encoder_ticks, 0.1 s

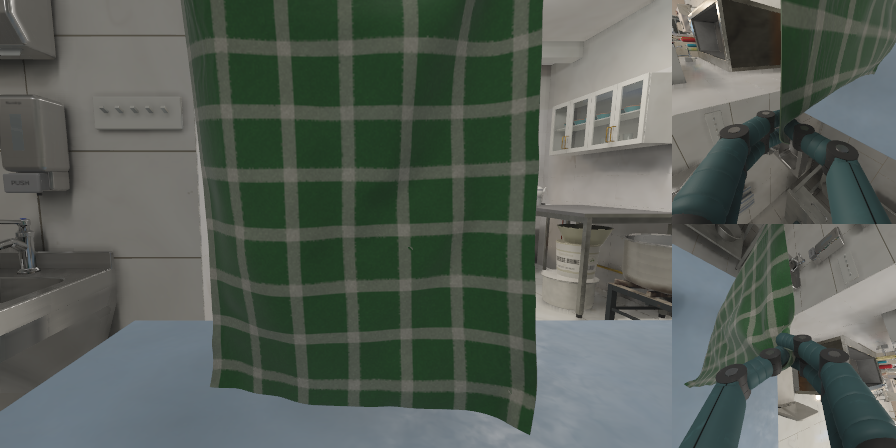R joints 92 80 -41 106 111 -61 39, 476 -136 1333, 52 68 -51, 70 0 72, 0, tips 0 1 144, 12 0 146, -12 7 149. L joints 139 64 -86 108 88 -88 75, 478 134 1333, 75 11 -65, -66 0 -75, 0, tips 0 7 146, 12 0 147, -12 -4 147. Torso joints 489. Base. Head 0 7. Camera 200 0 1109, 99 0 -12, 0 -100 0
3096,2955,1583,3254,3312,1351,2488,0,0,1,144,12,0,146,-12,7,149,3627,2778,1066,3276,3045,1052,2899,0,0,7,146,12,0,147,-12,-4,147,489,0,0,2048,2048,2126

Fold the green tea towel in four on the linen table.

3097,2954,1582,3252,3311,1351,2487,0,0,22,130,12,-17,136,-12,-18,135,3627,2778,1066,3276,3045,1052,2898,0,0,-20,130,12,20,135,-12,17,136,489,0,0,2048,2046,2126
